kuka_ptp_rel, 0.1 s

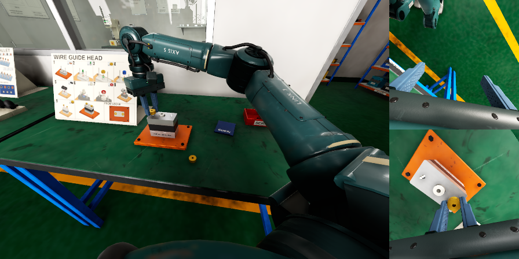R joints 108 18 -93 65 -76 100 -150, 549 -100 117, 0 0 -100, -31 95 0, 23. L joints 25 133 1 111 138 -100 16, 265 388 240, 0 0 -100, 0 100 0, 110. Torso joints 242. Base. Head -28 37. Camera 106 -41 344, 70 -37 -60, -47 -88 0

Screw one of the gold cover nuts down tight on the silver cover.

R: PTP_REL {A1 0.30, A2 -0.04, A3 -0.57, A4 -0.06, A5 0.48, A6 -0.26, A7 12.64}
R: GRIP(0.0)
